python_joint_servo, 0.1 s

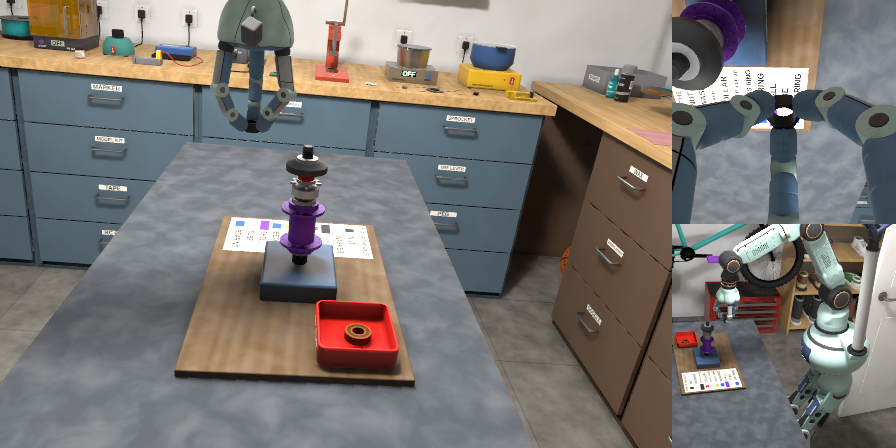R joints -13 20 94 -2 61 -143, 486 108 1088, 0 0 -100, -92 40 0, 14, tips 0 -15 146, 12 7 146, -13 7 146. Torso joints 304. Base. Camera 606 -622 1271, 0 92 -40, 99 4 9
arm.servo_j([-0.223, 0.345, 1.637, -0.029, 1.067, -2.491])
arm.gripper.move(0.014)
arm.move_thumb(0.000, -0.015, 0.146)
arm.move_index(0.012, 0.007, 0.146)
arm.move_middle(-0.013, 0.007, 0.146)
torso.move(0.304)
base.move(0.000, 0.000, 0.000)

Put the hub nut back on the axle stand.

arm.servo_j([-0.188, 0.445, 1.454, -0.022, 1.153, -2.676])
arm.gripper.move(0.000)
arm.move_thumb(0.000, -0.005, 0.141)
arm.move_index(-0.001, 0.000, 0.139)
arm.move_middle(0.000, 0.000, 0.139)
